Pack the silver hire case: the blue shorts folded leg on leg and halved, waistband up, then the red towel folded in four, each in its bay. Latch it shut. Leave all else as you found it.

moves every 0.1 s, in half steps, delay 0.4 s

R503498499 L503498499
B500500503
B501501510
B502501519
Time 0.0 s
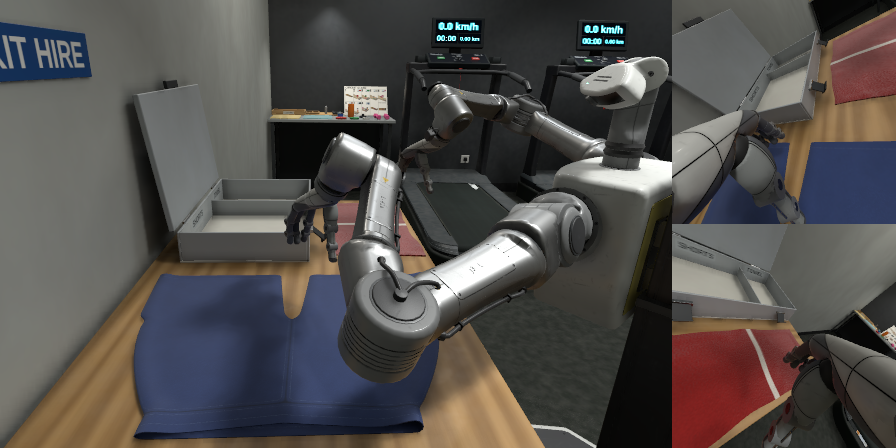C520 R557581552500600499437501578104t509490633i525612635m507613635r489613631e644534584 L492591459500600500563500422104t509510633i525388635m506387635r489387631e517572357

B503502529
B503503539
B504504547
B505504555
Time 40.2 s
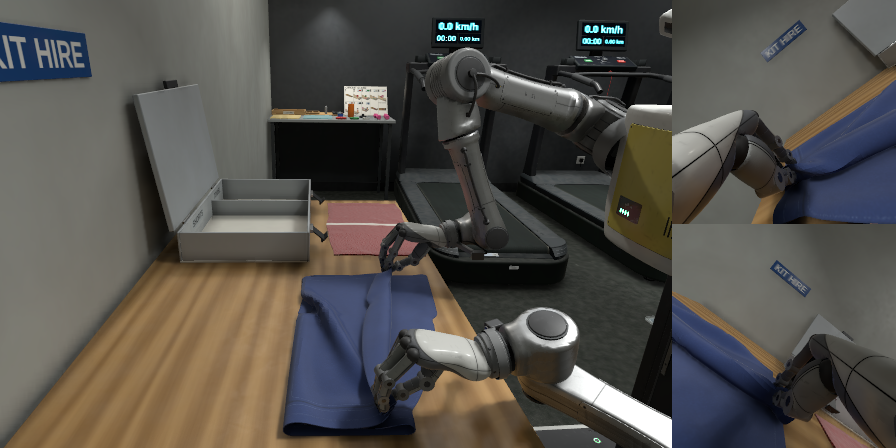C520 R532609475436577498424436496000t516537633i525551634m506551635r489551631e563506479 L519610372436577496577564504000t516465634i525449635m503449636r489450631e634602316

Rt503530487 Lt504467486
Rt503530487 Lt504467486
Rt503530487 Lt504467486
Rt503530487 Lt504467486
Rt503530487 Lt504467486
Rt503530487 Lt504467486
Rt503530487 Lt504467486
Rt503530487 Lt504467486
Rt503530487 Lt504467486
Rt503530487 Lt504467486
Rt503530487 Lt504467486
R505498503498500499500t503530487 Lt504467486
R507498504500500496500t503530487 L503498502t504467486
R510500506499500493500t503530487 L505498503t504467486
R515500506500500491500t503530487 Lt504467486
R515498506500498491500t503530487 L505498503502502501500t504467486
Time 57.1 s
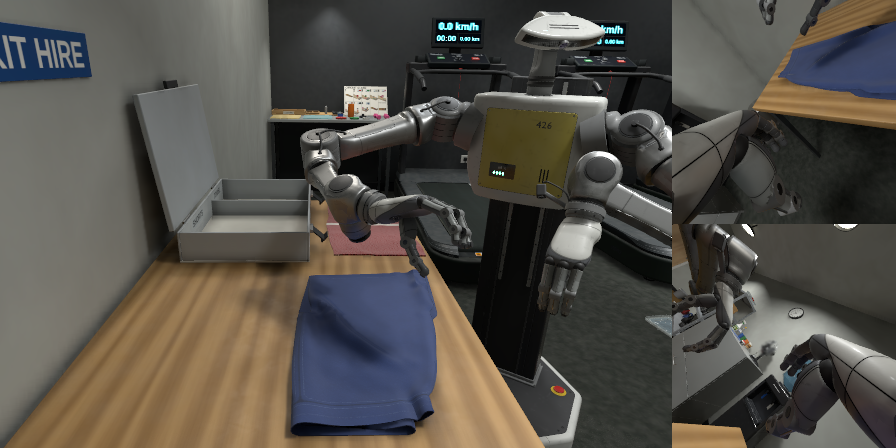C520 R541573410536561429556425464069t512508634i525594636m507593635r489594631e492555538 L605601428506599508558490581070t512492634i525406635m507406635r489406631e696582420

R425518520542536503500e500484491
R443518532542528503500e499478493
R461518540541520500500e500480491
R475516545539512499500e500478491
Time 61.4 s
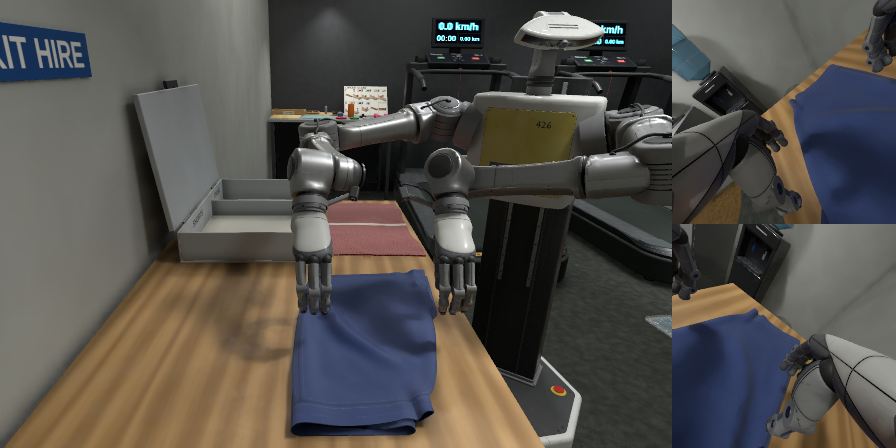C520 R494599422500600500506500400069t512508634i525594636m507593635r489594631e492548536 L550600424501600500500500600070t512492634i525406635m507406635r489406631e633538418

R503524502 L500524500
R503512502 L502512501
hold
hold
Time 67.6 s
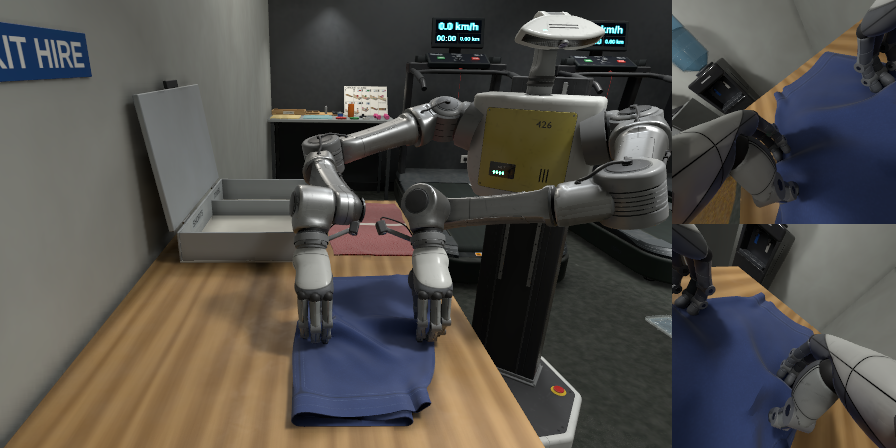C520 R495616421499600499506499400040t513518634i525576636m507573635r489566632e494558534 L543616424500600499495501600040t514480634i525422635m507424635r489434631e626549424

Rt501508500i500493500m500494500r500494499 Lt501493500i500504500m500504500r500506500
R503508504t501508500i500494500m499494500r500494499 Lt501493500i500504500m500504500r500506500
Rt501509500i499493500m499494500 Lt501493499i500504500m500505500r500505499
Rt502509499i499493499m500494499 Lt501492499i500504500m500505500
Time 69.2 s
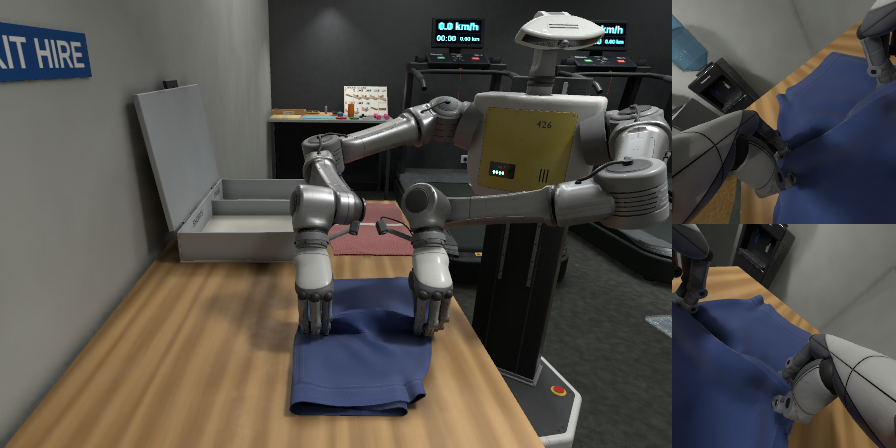C520 R495616421499600499506499400005t516533634i525554635m507555635r489552631e494558534 L543616424500600500495500600011t516468635i526440636m507442636r489448631e626549424

Rt504535485 Lt504466487i496518492m499513495
R501508503t504535485i494480490 Lt505463484i495519491m499513494
Rt504536485 L502508501t505463484
Rt504536485m503488494 Lt504464484i496520490
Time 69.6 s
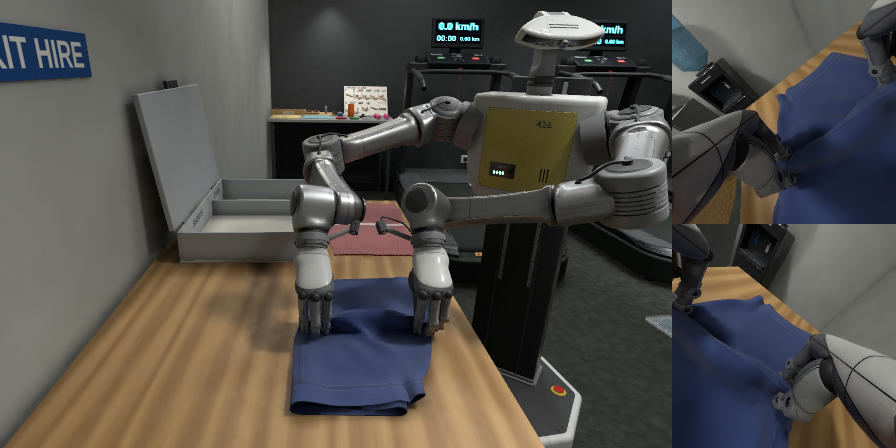C520 R495616421499600499506499400003t516534634i525553635m505555636r489552631e494558534 L543616424500600500495500600008t516467635i525444636m506443636r489448631e626549424

R501510503t504536485 Lt504464484i494519491m499514494
Rt504536485 L502506501t505464484i495520491
Rt504536485 Lt505464484m499514493
Rt504536485 Lt505463484
R501508503t504536485 Lt505463484i495521490m500514493
Rt504536485 Lt505463484i496521490
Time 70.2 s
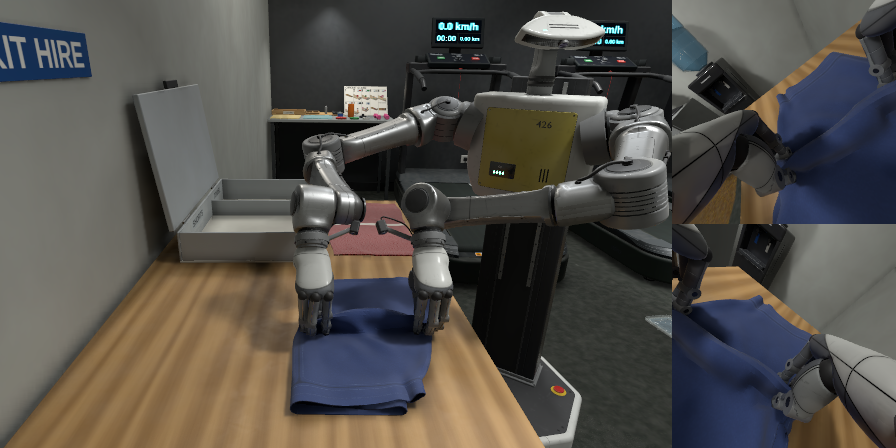C520 R495616421499600499506499400003t516534634i526552635m502553635r489550630e494558534 L543616424500600500495500600004t516465634i525446636m506444636r489448631e626549424

Rt504536485 Lt505463484
Rt504536485 Lt505463484
Rt504536485 L503508499t505463484
Rt504536485 Lt505463484
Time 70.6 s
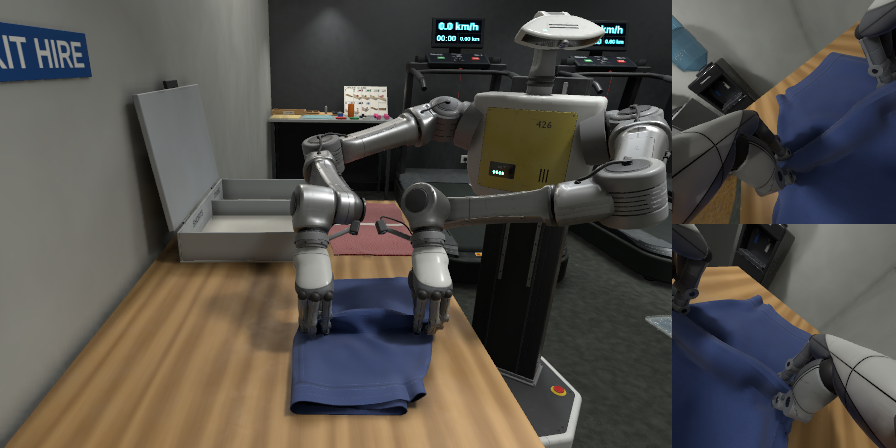C520 R495616421499600499506499400003t516534634i526552635m502553636r489550631e494558534 L543616424500600500495500600003t516465635i525446636m503445636r489448631e626549424

Rt504536485 Lt505463484
Rt504536485 Lt505463484
Rt504536485 L504506500t505463484
Rt504536485 Lt505463484
R501510503t504536485 L503508499t505463484
Rt504536485 Lt505463484
R501508503t504536485 Lt505463484
Rt504536485 Lt505463484
Rt504536485 Lt505463484
Rt504536485 Lt505463484
Rt504536485 Lt505463484
Rt504536485 Lt505463484
Rt504536485 Lt505463484
Rt504536485 Lt505463484
Rt504536485 Lt505463484
R501506503t504536485 L504504500t505463484
R501498503t504536485 L504496500t505463484
R501486503t504536485 L503484499t505463484
R501474503t504536485 L503472499t505463484
R503466502t504536485 L503464502t505463484
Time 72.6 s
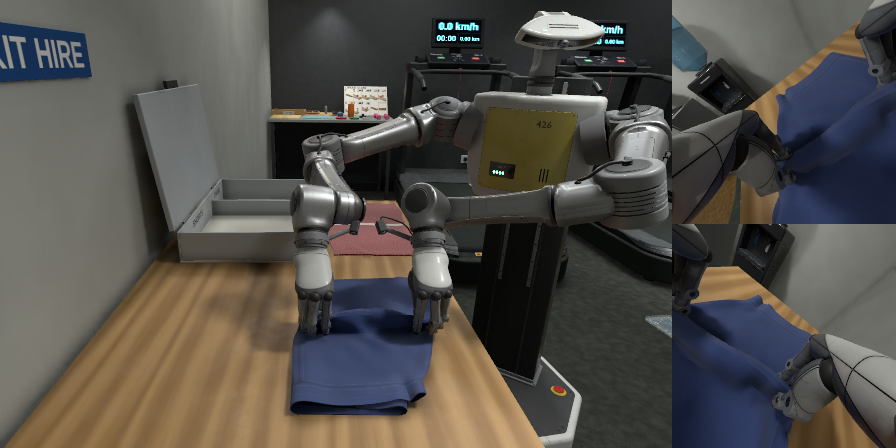C520 R495616421499600499506499400003t516534634i526552635m502553636r489550631e494558534 L543616424500600500495500600003t516465635i525446636m502446636r489450631e626549424

R503462502t504536485 L505464503t505463484
R502464501t504536485 L504464500t505463484
R502466501t504536485 L503466499t505463484
R502464501503500499500t504536485 L503466499t505463484
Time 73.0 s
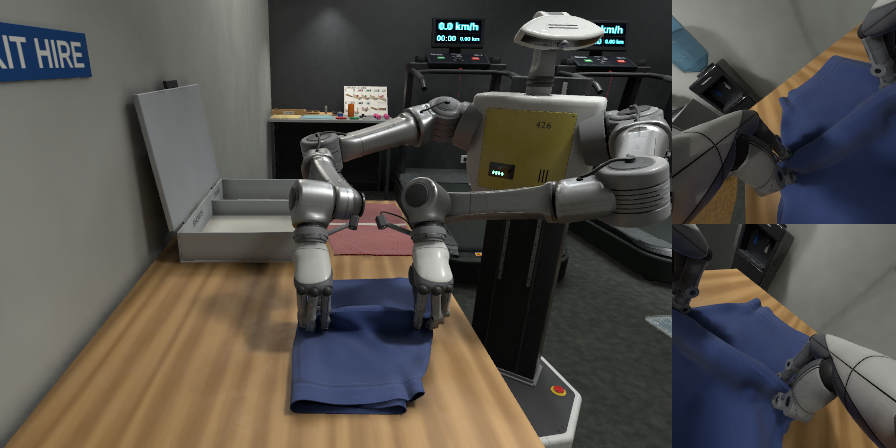C520 R495612421500600500505500400003t516534634i526552635m502554636r489550631e494556535 L543612424500600500495500600003t516465635i525445636m502446636r489450631e626547423

R502464501t504536485 L503464502t505463484e496476500
R502464501500500500500t504536485 L503464502t505463484
R501464503t504536485 L503466502t505463484e496472500
R502464501t504536485e500480496 L503466502t505463484e493460501
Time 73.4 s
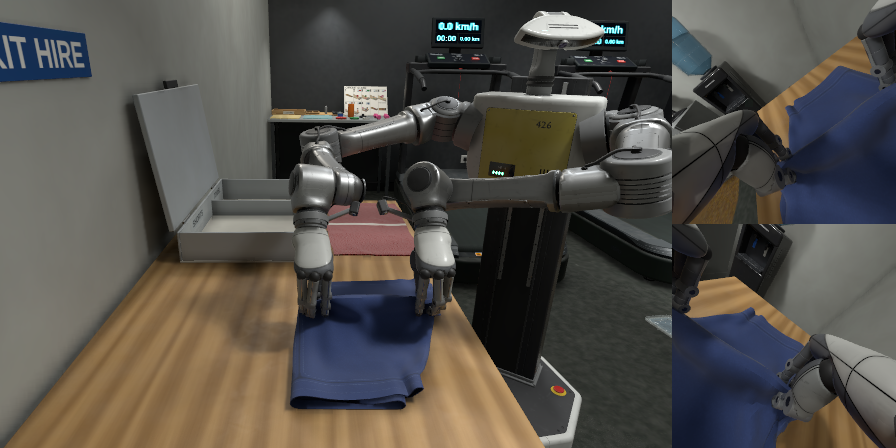C520 R495605421500600500506500400003t516534634i526552635m502554636r489550631e493553535 L543605424500600500495500600003t516465635i525445636m502446636r489450631e626544422

R502466501t504536485e502486492 L504464500t505463484e496458503
R502464501t504536485e502478492 L505464498t505463484e500468504
R502470501t504536485e501482489 L504470500t505463484
R500470500t504536484 L503472502t505463484
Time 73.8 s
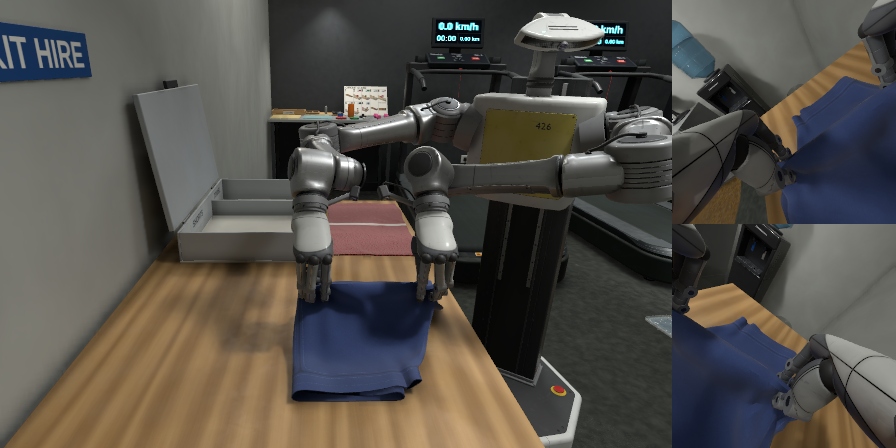C520 R495598422500600500505500400003t516534634i526552635m502554636r489550631e492549535 L543598424500600500495500600003t516465635i525445636m502446636r489450631e626538422

R502480501t504536484 L503478502t505463484e499480502
R502486501t504536484 L504486500t505463484e493482505
Rt504536485 Lt505463484
Rt504536485 Lt505463484
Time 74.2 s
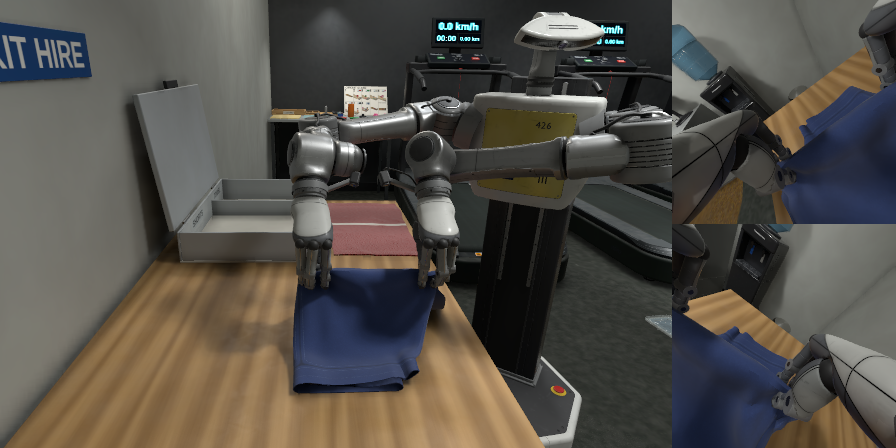C520 R494591421500600500505500400003t516534634i526553635m502554636r489551631e492544535 L543591424500600500495500600003t516465635i525445636m502446636r489450631e627530422

Rt504536484 L504498500500500500500t505463484
Rt504536484 Lt505463484
Rt504536484 Lt505463484
R502490501t504536484 L503492502t505463484
R502480501t504536484 L503482502t505463484
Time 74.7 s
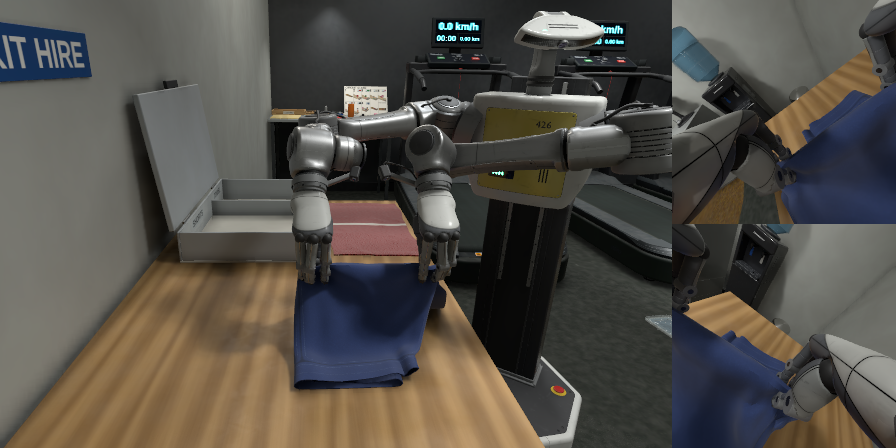C520 R494589421500600500505500400003t516534634i526553635m502554636r489551631e492543535 L543589424500600500495500600003t516465635i525445636m502446636r489450631e626527422

R503468502t504536484 L503470502t505463484e498478503
R503458502t504536484 L503460502t505463484e495456509
R503452502t504536484 L503454499t505463484e501454507
R504450500t504536484 L503452499t505463484e502466505
R504450500t504536484 L503452502t505463484e499472506
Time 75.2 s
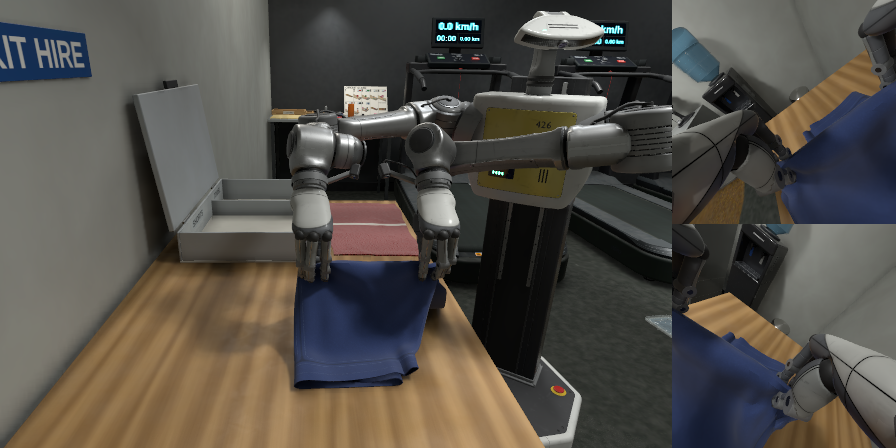C520 R494587421500600500505500400003t516534634i526553635m502554636r489551631e492542535 L543587424500600500495500600003t516465635i525445636m502446636r489450631e626526422

R504450500t504536484 L503452502t505463484
R503450502t504536484 L503450499t505463484e501470507
R504448500500502500500t504536484 L503450499t505463484e502454513
R503450502t504536484 L504450500500502500500t505463484e505454512
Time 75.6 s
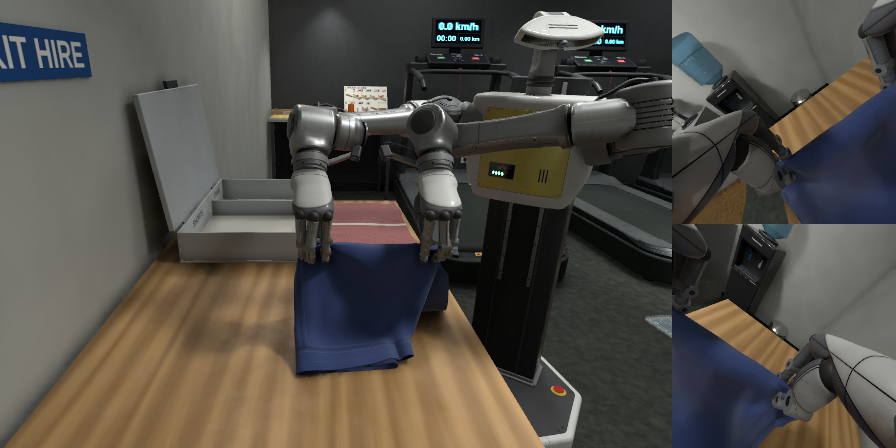C520 R495578422500600500505500400003t516534634i526553635m502554636r489551631e492537534 L543578424500600500495500600003t516465635i525445636m502446636r489450631e627517423

R503450502500502500500t504536484 L505450498500504500500t505463484e507464508
R505450503500504500500t504536484 L505452496500504500500t505463484
R506452501500506500500t504536484 L506452494500504500500t505463484
R508454502502508501500t504536484 L510454490502508501500t505463484
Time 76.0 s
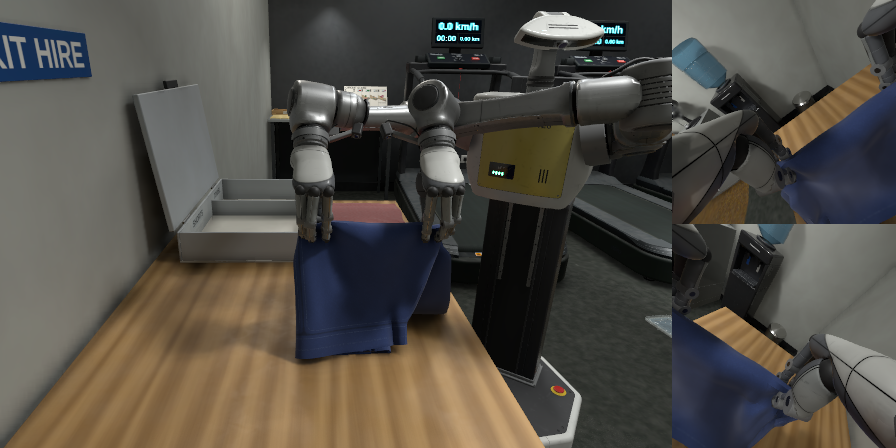C520 R495568421500600500505500400003t516534634i526553635m502554636r489551631e492532534 L543568424500600500495500600003t516465635i525445636m502446636r489450631e628508425

R511456504502512501500t504536484 L512456486500514500500t505463484
R518458505500516500500t504536484 L516460479500516500500t505463484
R519462506500518500500t504536484 L516462475500518500500t505463484
R519464506499518502500t504536484 L517464473500518500500t505463484
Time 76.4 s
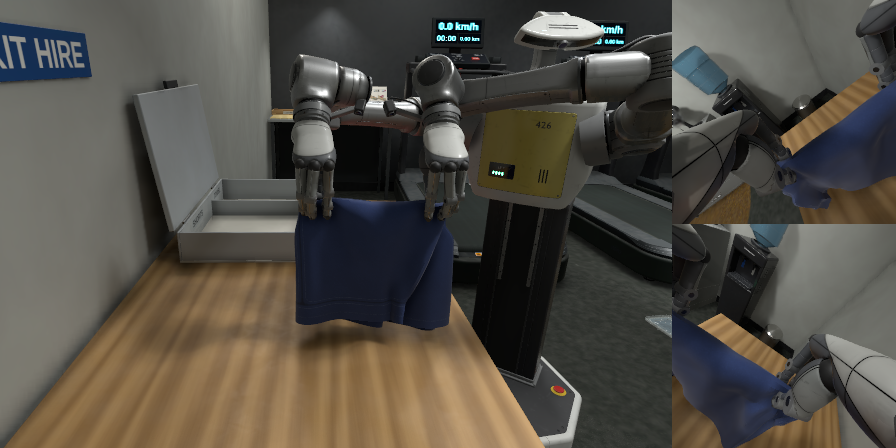C520 R495557422500600500502500400003t516534634i526553635m502554636r489551631e493527533 L543558423500600500498500600003t516465635i525445636m502446636r489450631e630501426

R520466505500516500500t504536484 L517468473500516500500t505463484
R521468503500516500500t504536484 L517470473500516500500t505463484
R522470501500516500500t504536484 L517470473502518501500t505463484
R522472501502516501500t504536484 L516472475501518503500t505463484
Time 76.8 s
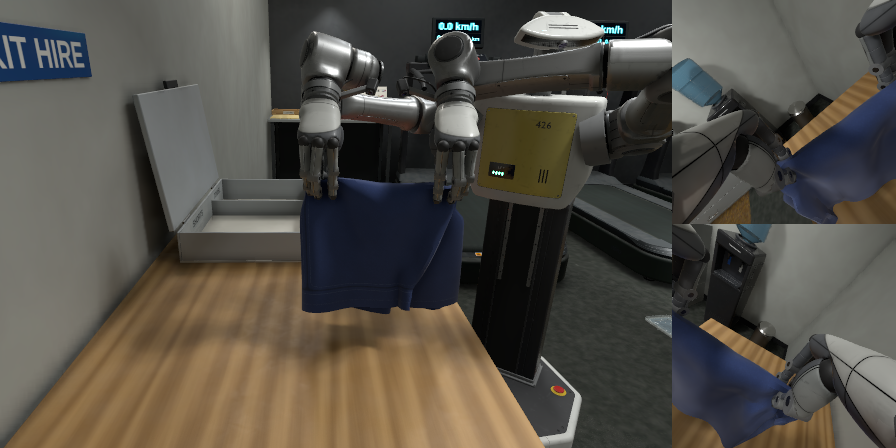C520 R498549423500600500490500400003t516534634i526553635m502554636r489551631e493522533 L546549418500600500509500600003t516465635i525445636m502446636r489450631e636498424

R522472501502518501500t504536484 L516474475499516502500t505463484
R522476501500518500500t504536484 L516476475500516500500t505463484
R524476502500516500500t504536484 L515476474500518500500t505463484
R524476502500516500500t504536484e512480484 L513478473500518500500t505463484
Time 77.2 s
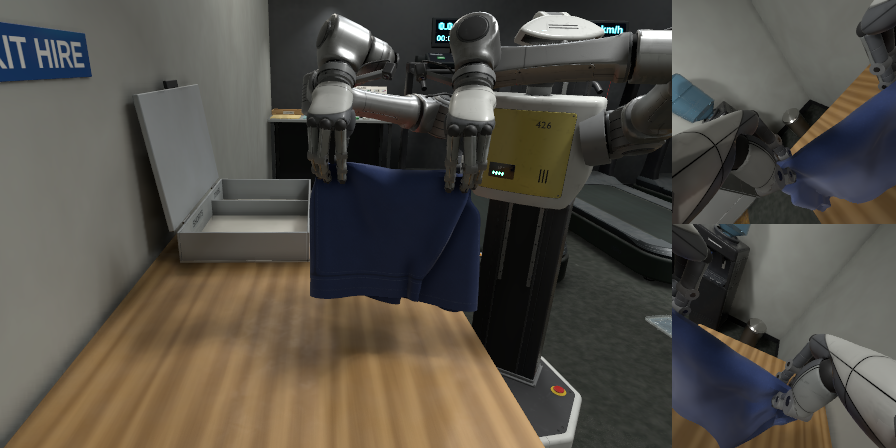C520 R502543423501600500478500403002t516534634i526553635m502554636r489551631e494518532 L548543412501600500522499597003t516464635i525445636m502446636r489450631e643496422

R523478499499518502500t504536484e512482482 L514480476500516500500t505464484
R523480499499518502500t504536485e513486480 L514480476499516502500t505464484
R524482502502516501500t504536485e514488478 L512482475499518502500t505464484
R524482502502516501500t504536484e514488478 L512482475502516501500t505464484
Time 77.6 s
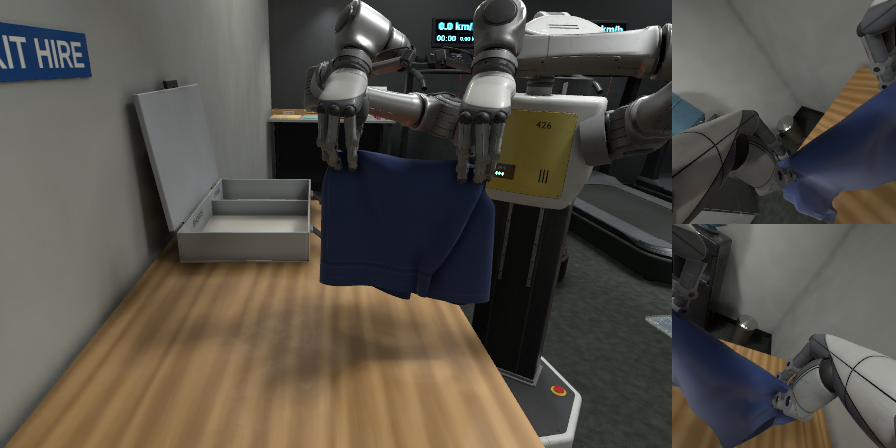C520 R506537423501600500465500406002t516535634i526553635m502554636r489551631e496515530 L551538406501600500535500594003t516464635i525445636m502446636r489450631e650496420

R523484499500516500500t504536484e513490480 L510484478502514501500t505464484
R521488500500512500500t504536484e512492482 L510488483500512500500t505464484
R515490502500508500500t504536484e510492487 L507490488500510500500t505464484
R508494502500506500500t504536484 L504492493500506500500t505464484
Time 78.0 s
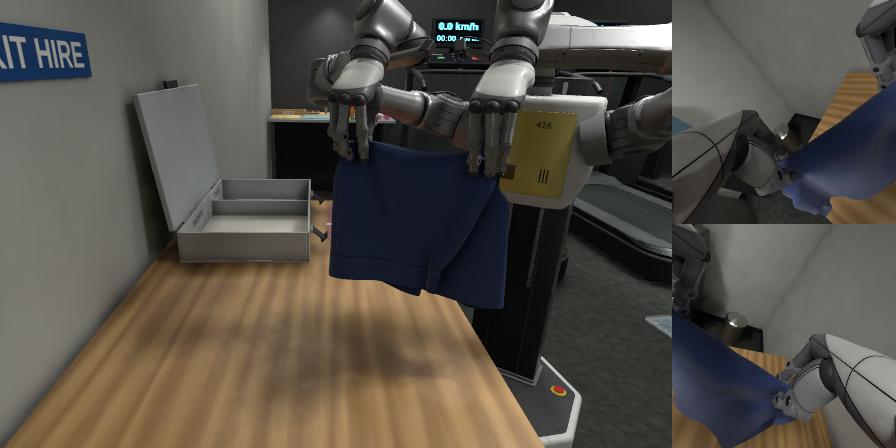C520 R511534423500600500453500412002t516535634i527553635m502554636r489551631e498511527 L553534400500600500547500588003t516464635i525445636m502446636r489450631e655496418

Rt504536484 L503496499t505464484
Rt504536484 Lt505464484
Rt504536484 Lt505464484
Rt504536484 Lt505464484
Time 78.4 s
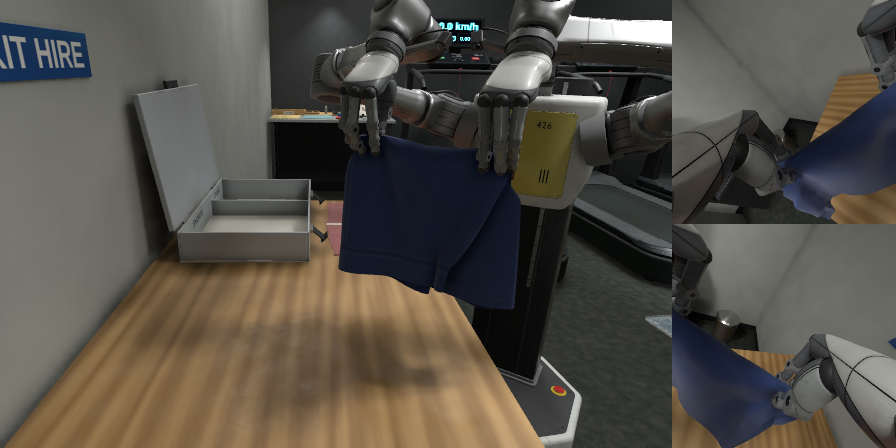C520 R515531422500600500445500417002t516535634i527553635m502554636r489551631e500508525 L555532396501600501555499583003t516464635i525445636m502446636r489450631e658496417

R503496502t504536484 Lt505464484
Rt504536484 Lt505464484
Rt504536484 Lt505464484
Rt504536484 Lt505464484
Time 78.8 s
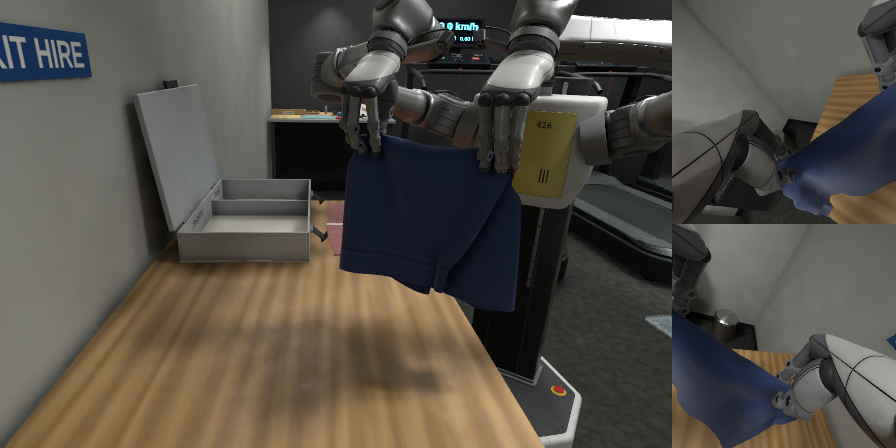C520 R515531422500600500444500417002t516535634i527553635m502554636r489551631e500508524 L555531395501600500556499583003t516464635i525445636m502446636r489450631e658496417

Rt504536484 Lt505464484
Rt504536484 Lt505464484
Rt504536484 Lt505464484
Rt504536484 Lt505464484
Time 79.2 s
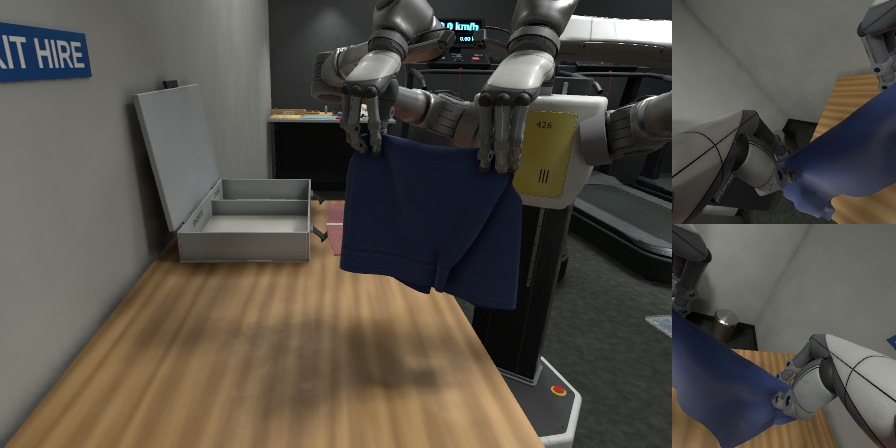C520 R515531422500600500444500417002t516535634i527553635m502554636r489551631e501508524 L555531395501600500556499583003t516464635i525445636m502446636r489450631e658496417

Rt504536484 Lt505464484
Rt504536484 Lt505464484
Rt504536484 Lt505464484
Rt504536484 Lt505464484
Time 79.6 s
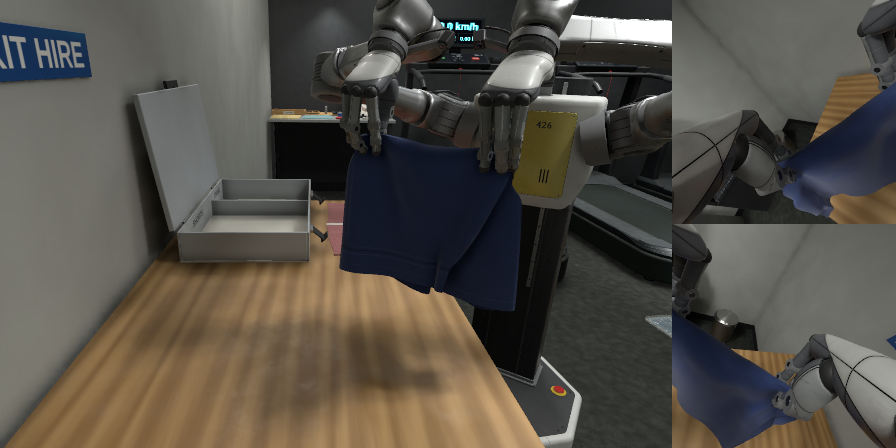C520 R515531422500600500444500417002t516535634i527553635m502554636r489551631e501508524 L555531395501600500556499583003t516464635i525445636m502446636r489450631e658496417

Rt504536484 Lt505464484
Rt504536484 Lt505464484
Rt504536484 Lt505464484
Rt504536484 Lt505464484
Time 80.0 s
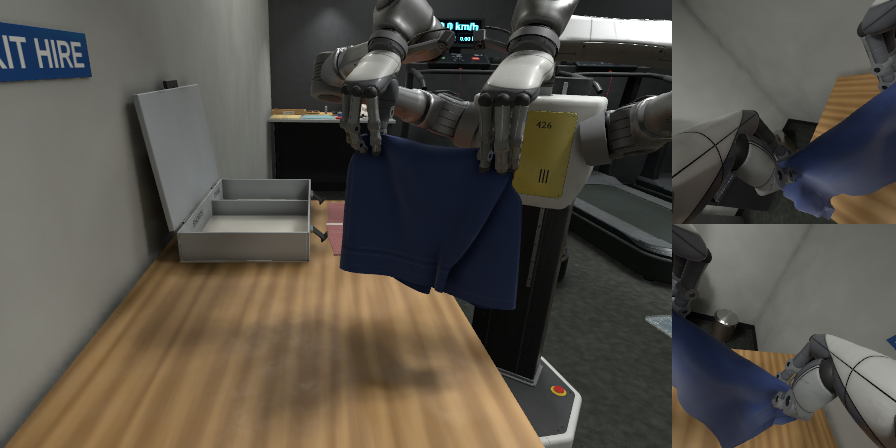C520 R515531422500600500444500417002t516535634i527553635m502554636r489551631e501508524 L555531395501600500556499583003t516464635i525445636m502446636r489450631e658496417

Rt504536484 Lt505464484
Rt504536484 Lt505464484
Rt504536484 Lt505464484
Rt504536484 Lt505464484 B500500499
Rt504536484 Lt505464484 B500500494
Rt504536484 Lt505464484 B501499484
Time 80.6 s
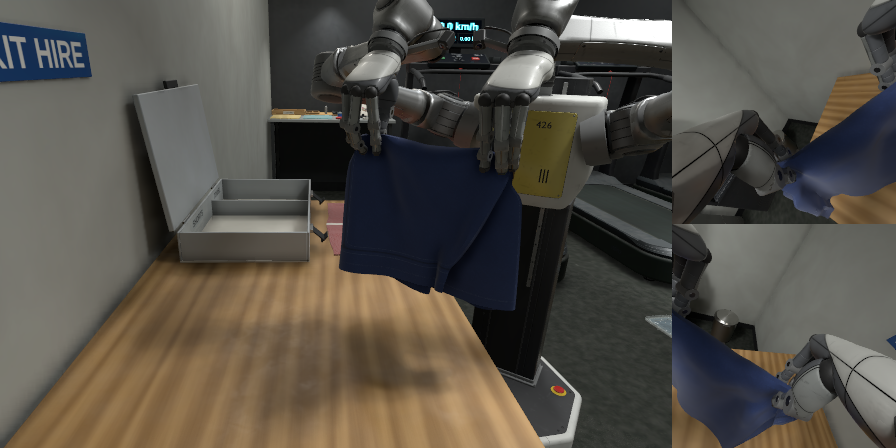C520 R515531422500600500444500417002t516535634i527553635m502554636r489551631e501508524 L555531395501600500556499583003t516464635i525445636m502446636r489450631e658496417

Rt504536484 Lt505464484 B501499473
Rt504536484 Lt505464484 B501499464
Rt504536484 Lt505464484 B501499455
Rt504536484 Lt505464484 B502499447
Rt504536484 L503496504499502502500t505464484 B502499439
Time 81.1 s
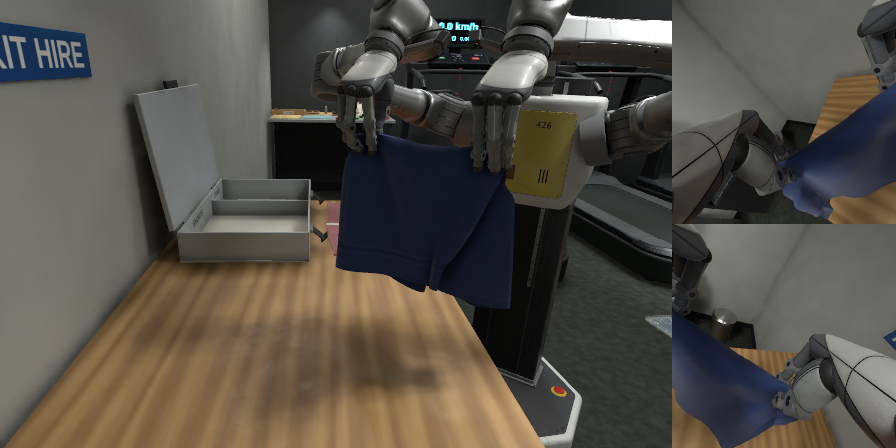C520 R513531425500600500442500419002t516535634i527553635m502554636r489551631e500508527 L552531397500600501558499582002t516464635i525445636m502446636r489450631e655496417

Rt504536484 Lt505464484 B502498433
Rt504536484 Lt505464484 B502498428
Rt504536484 Lt505464484 B502498424
Rt504536484 Lt505464484 B502498421
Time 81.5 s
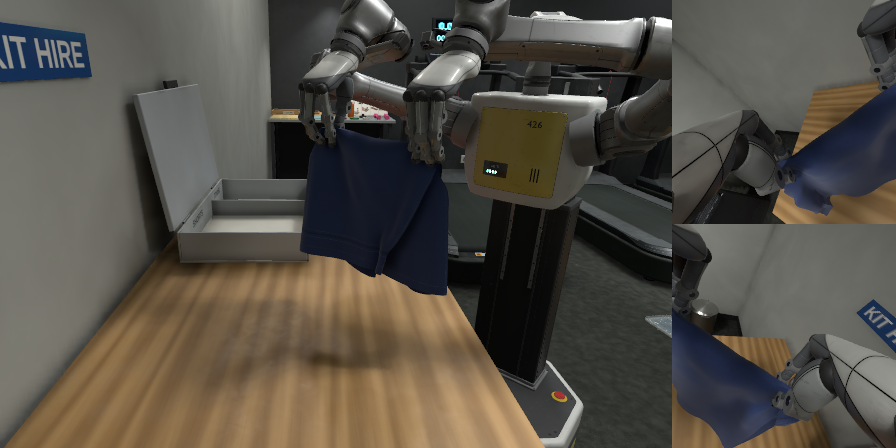C520 R495531443500600500431500427002t516535634i527553635m502554636r489551631e497508546 L530531411501600500568499573002t516464635i525445636m502446636r489450631e636496416

Rt504536484 Lt504464484 B503498420
Rt504535484 Lt504464484 B503498421
Rt504535484 Lt504464484 B502498423
Rt504535484 L503498499500500500500t504464484 B502498426
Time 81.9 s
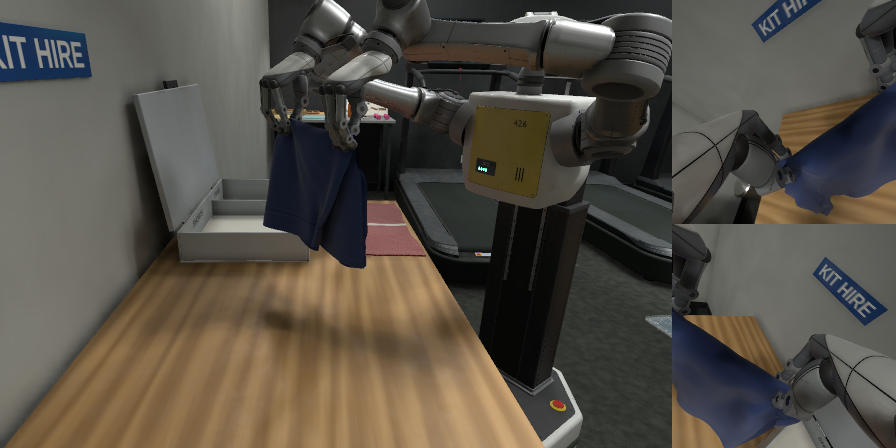C520 R473531477500600500417500444002t516535634i527553635m502554636r489550631e497508578 L500531438500600500583500556002t516464635i525445636m502446636r489450631e605497420

R505496503t504535484 L504496500t504464484 B502498431
Rt504535485 Lt504464484 B502499437
Rt504535485 Lt504464484 B502499443
Rt504535485 Lt504464484 B502499451
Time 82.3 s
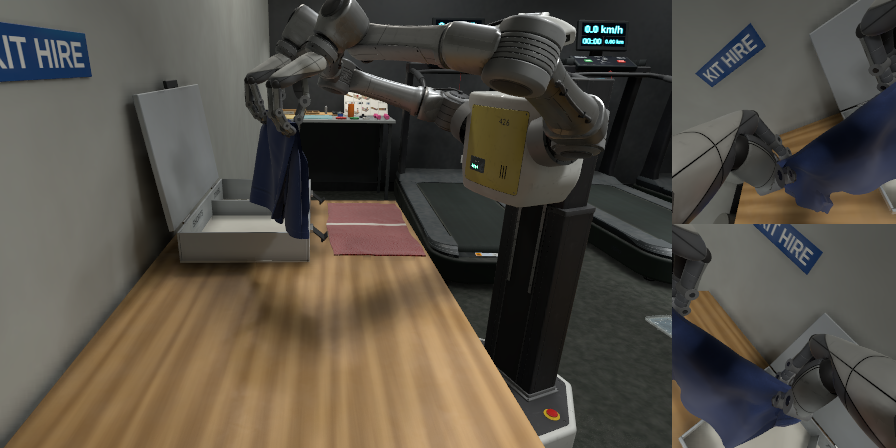C520 R458531520500600500406500465002t516536634i527553635m502554636r489550631e505508612 L475531475500600500594500535002t516464635i525444636m502446636r489450631e572497433

Rt504535485 Lt504464484 B501499460
Rt504535485 Lt504464484 B501499469
Rt504535485 Lt504464484 B501499479
Rt504535484 Lt504464484 B500500489
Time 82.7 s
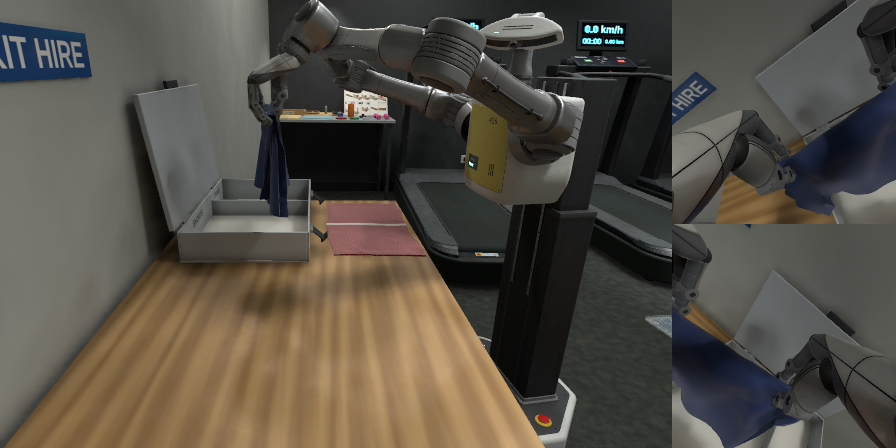C520 R454531557500600500401500484001t516536634i527553635m502554636r489550631e518508637 L461531510500600500599500516002t516463634i525444636m502446636r489450631e548497449

Rt504535484 Lt504464484
Rt504535485 Lt504464484
Rt504535485 Lt504464484
Rt504535485 Lt504464484
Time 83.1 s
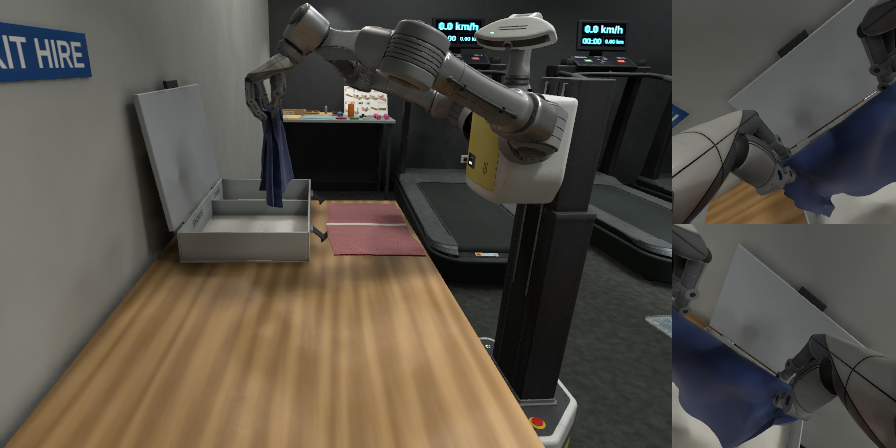C520 R454531575500600500400500494001t516536634i527553636m502554636r489550631e526508649 L457531528500600500600500506002t516463634i525444636m502446636r489450631e537497458

Rt504535484 Lt504464484
Rt504535484 Lt504464484
Rt504535484 Lt504464484
Rt504535484 Lt504464484
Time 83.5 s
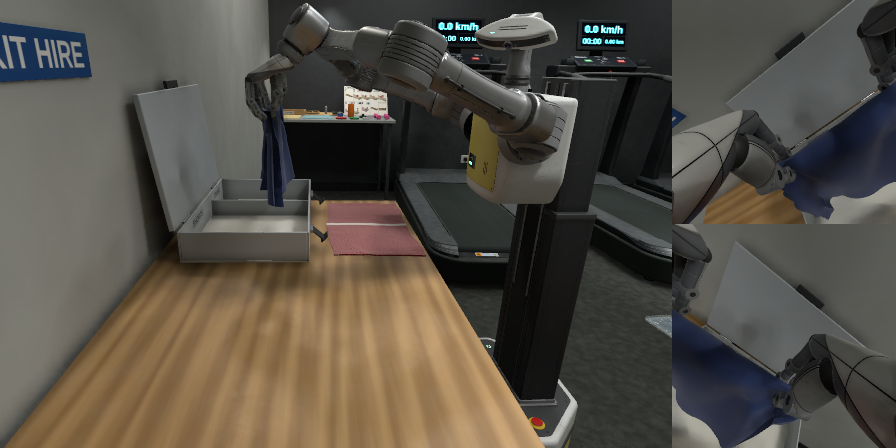C520 R454531576500600500400500495001t516536634i527553636m502554636r489550631e526508650 L457531528500600500600500505002t516463634i525444636m502446636r489450631e537497459

Rt504535484 Lt504464484
Rt504535484 Lt504464484
Rt504535484 Lt504464484
Rt504535484 Lt504464484
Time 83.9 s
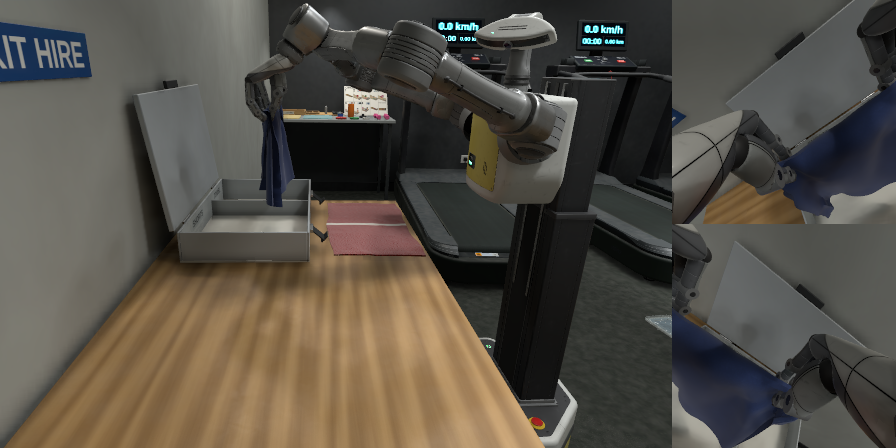C520 R454531576500600500400500495001t516536634i527553636m502554636r489550631e526508650 L457531528500600500600500505002t516463634i525444636m502446636r489450631e537497459

Rt504535484 Lt504464484
Rt504535484 Lt504464484
Rt504535484 Lt504464484
Rt504535484 Lt504464484
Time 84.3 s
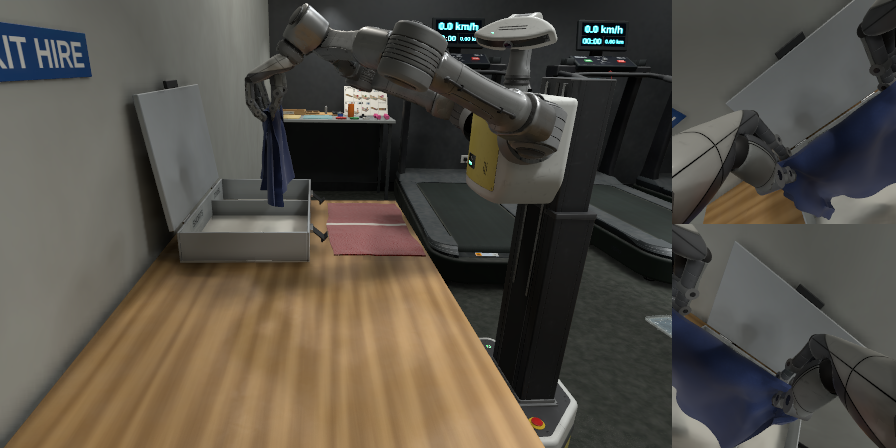C520 R454531576500600500400500495001t516536634i527553636m502554636r489550631e526508650 L457531528500600500600500505002t516463634i525444636m502446636r489450631e537497459

Rt504535484 Lt504464484
Rt504535484 Lt504464484
Rt504535484 Lt504464484
Rt504535484 Lt504464484
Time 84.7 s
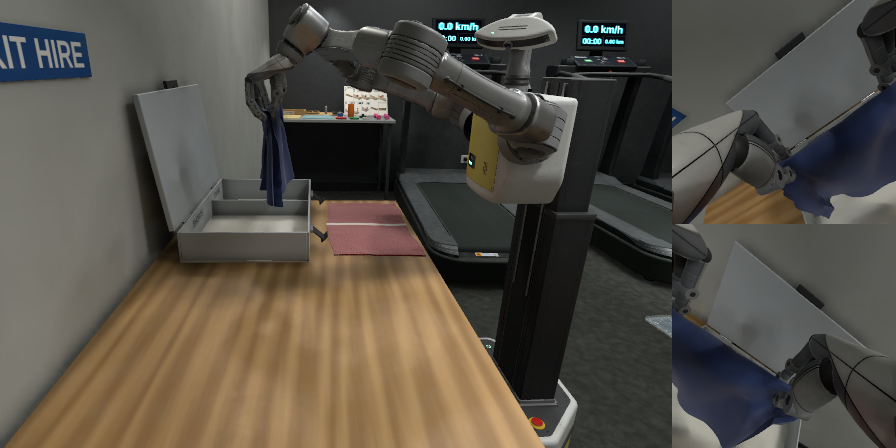C520 R454531576500600500400500495001t516536634i527553636m502554636r489550631e526508650 L457531528500600500600500505002t516463634i525444636m502446636r489450631e537497459

Rt504535484 Lt504464484
R498500499t504535484 L497500498t504464484
R489502496501500503500t504535484 L489502496501500503500t504464484
R479506493501500507500t504535484 L479506493499500506500t504464484
R471510491500500509500t504535484 L469510490499500506500t504464484
R468512491500500509500t504535485 L466512490501502507500t504464484
R467514493501500507500t504535485 L465514492500502509500t504464484
R467516493500500509500t504535485 L468516491499500511500t504464484
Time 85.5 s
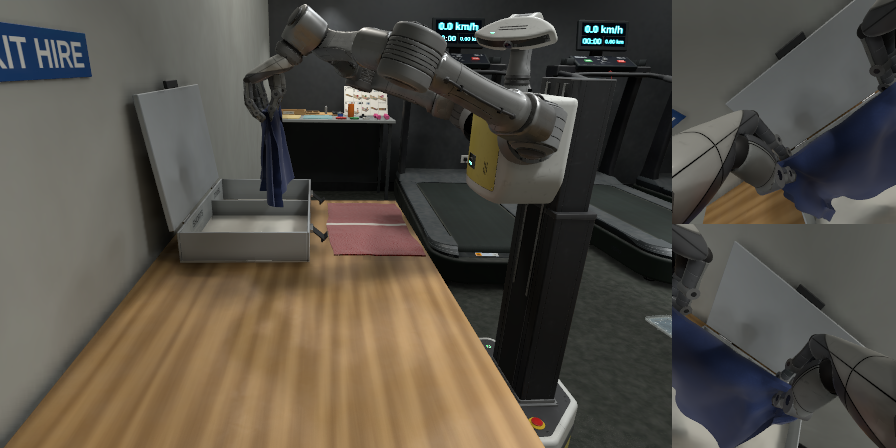C520 R453532576500600500400500495001t516536634i527553636m502554636r489550631e526509649 L455532528499600500600501505002t516463634i525444636m502446636r489450631e536497459

R466516495499502511500t504535484 L468516491500500509500t504464484
R469518494500502509500t504535484 L469518494501500510500t504464484
R470522497500500509500t504535485 L470520497501500510500t504464484
R471524498499500511500t504535485 L471524495500502509500t504464484
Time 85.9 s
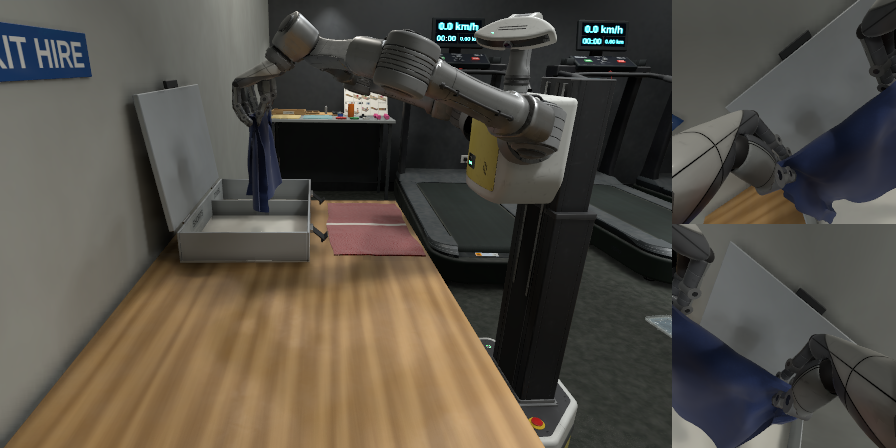C520 R445535574494600500400494495001t516536634i527553636m502554636r489550631e524511646 L447535526494600500600506505002t516463634i525444636m502446636r489450631e534501460

R474526497499500511500t504535485 L472526496499502511500t504465484e488522509
R474526497500500509500t504535485 L474526497499500511500t504465484e491520509
R473526499500500509500t504535485 L474526497501500510500t504465484
R471524498499500511500t504535485 L472526496501500510500t504465484
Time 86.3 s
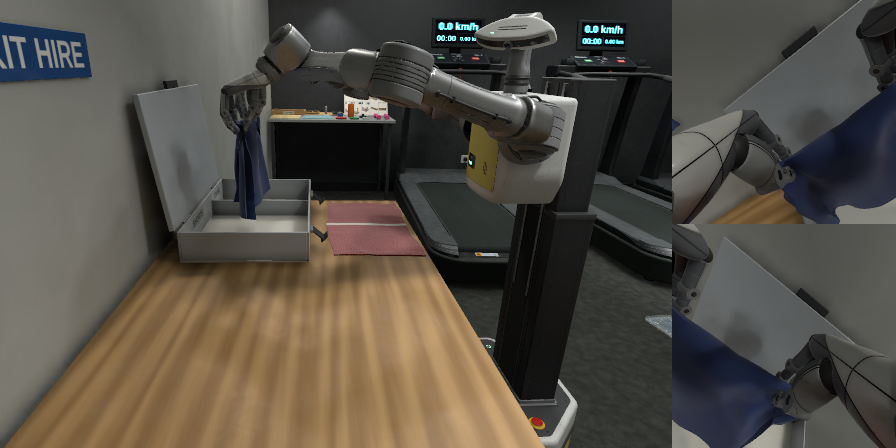C520 R437539573488599500401488495001t516536634i527554636m502554636r489550631e522516643 L439539525488599500599512505002t516463634i525444636m502446636r489450631e532505461

R470524497499500511500t504535484e493520487 L470524497500500509500t504465484
R470522497500500509500t504535484 L470522497500500509500t504465484
R469518499500500509500t504535485 L470518497500500509500t504465484
R469518499500500509500t504534485 L470518497500500509500t504465484
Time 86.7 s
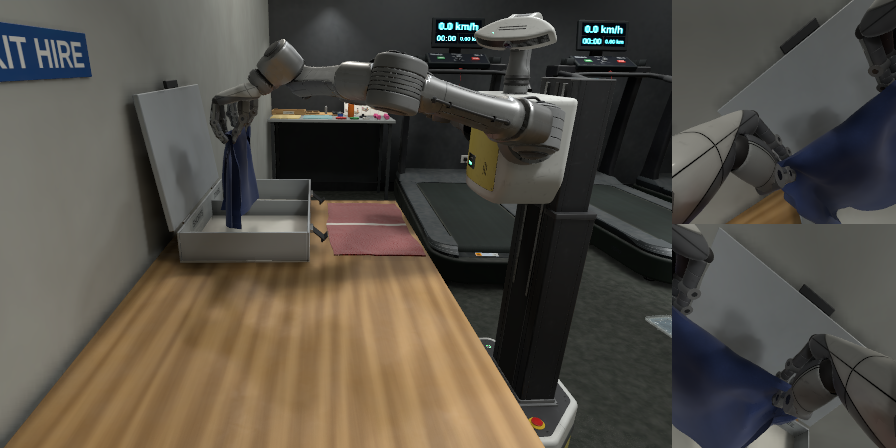C520 R430546572481598500402481495001t516537634i527554636m502555637r489550631e521521641 L432546524481598499598519504002t516463634i525444636m502446636r489450631e531510462

R467516498499500511500t504534485 L467518498500500512500t504465484
R466514499499500511500t504534485 L464514498500500512500t504465484
R464512498499500511500t504534485 L465510497499500511500t504465484
R466506499499500511500t504534485 L467508498499500511500t504465484
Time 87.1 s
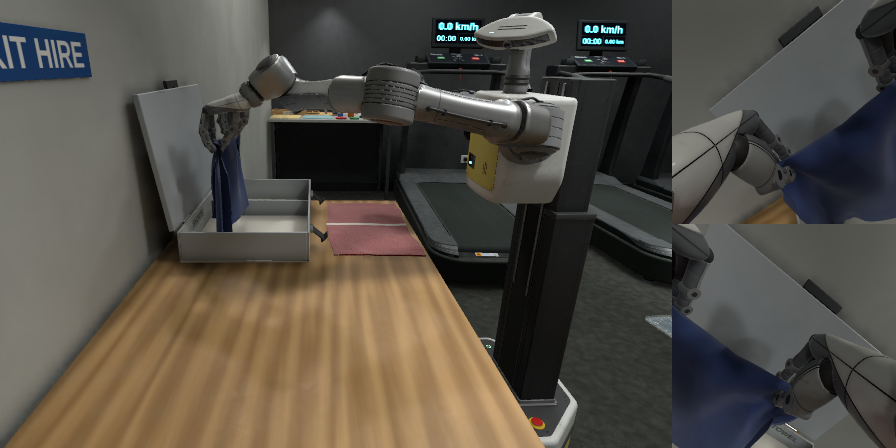C520 R422551571475597499403475495001t516537634i527554636m502555637r489550631e519524639 L425551524475597499597525504002t516463634i525444636m502445636r489450631e529515464

R469504499500500512500t504534485 L469504499501500510500t504465484
R475502500500500509500t504534485m504486493 L473502499500500509500t504465484
R482500499499500506500t504534485 L480500498499500506500t504465484
R490498501t504534485 L491498500500500504500t504465484
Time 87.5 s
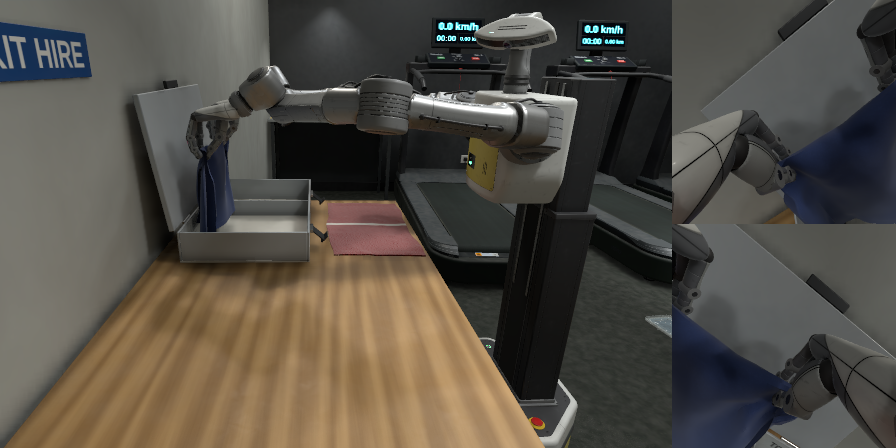C520 R414555571469595499405469495001t516537634i527554636m502555637r489550631e518529635 L416555523469595498595531504002t516463634i525444636m502445636r489450631e526520468

R499496502t504534485 Lt504465484
Rt504535484 Lt504465484
Rt504535484 Lt504465484
Rt504534484 Lt504465484
